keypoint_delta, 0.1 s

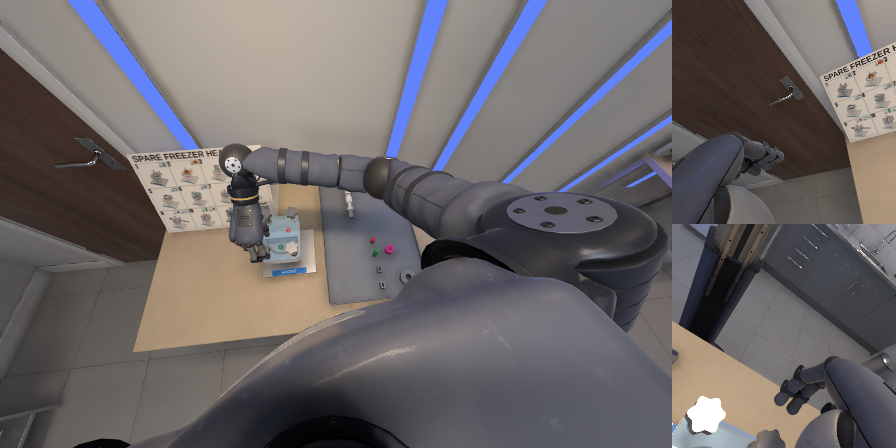R -187 549 227, 0 100 0, 2 0 -100, 46, tips 15 16 125, 24 77 125, 6 77 125, -10 40 66, -22 39 59. L -568 255 39, 0 100 0, 48 0 -88, 96, tips 15 12 123, 21 -106 124, 4 -106 125, -13 -107 122, -28 -104 102. Base. Head -29 62. Camera 791, 0 89 46, 100 0 0

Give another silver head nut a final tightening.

R486508500477500501522500500t500500500i500500500r500500500l501500499 L500500500 B500500500
